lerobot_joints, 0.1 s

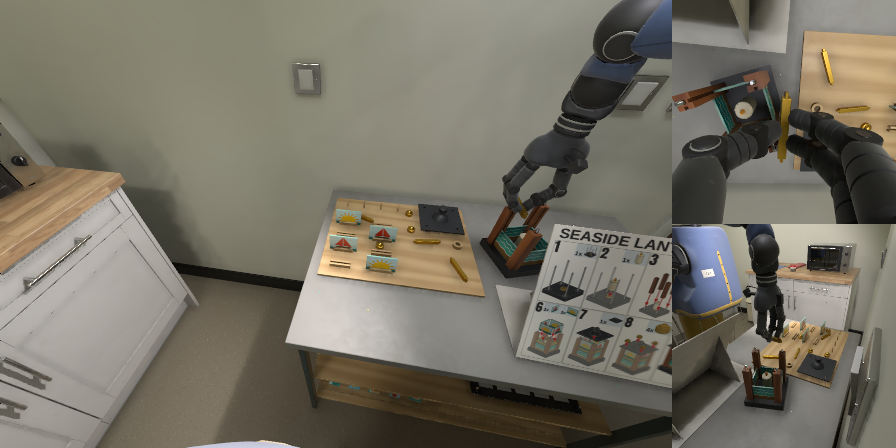R joints 130 36 -129 104 -68 29 55, 763 -252 213, -2 4 -100, -14 99 5, 4, tips 0 -14 176, 15 13 177, -15 13 178. Torso joints 589. Base. Camera 135 21 611, 70 24 -68, 32 -95 0
{"j1.pos": 130.2, "j2.pos": 36.3, "j3.pos": -129.3, "j4.pos": 104.1, "j5.pos": -67.7, "j6.pos": 28.9, "j7.pos": 54.7, "grip.pos": 3, "thumb_x.pos": 0.0, "thumb_y.pos": -13.8, "thumb_z.pos": 175.5, "index_x.pos": 15.2, "index_y.pos": 13.2, "index_z.pos": 177.5, "middle_x.pos": -15.2, "middle_y.pos": 12.7, "middle_z.pos": 177.6, "t1.pos": 588.8, "forward.pos": 0.0, "left.pos": 0.0, "turn_left.pos": 0.0}

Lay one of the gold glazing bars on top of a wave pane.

{"j1.pos": 131.9, "j2.pos": 37.4, "j3.pos": -133.4, "j4.pos": 99.8, "j5.pos": -68.3, "j6.pos": 30.6, "j7.pos": 38.4, "grip.pos": 0, "thumb_x.pos": 0.0, "thumb_y.pos": 3.3, "thumb_z.pos": 167.7, "index_x.pos": 15.2, "index_y.pos": -0.2, "index_z.pos": 172.2, "middle_x.pos": -15.2, "middle_y.pos": -1.5, "middle_z.pos": 171.9, "t1.pos": 589.6, "forward.pos": 0.0, "left.pos": 0.0, "turn_left.pos": 0.0}
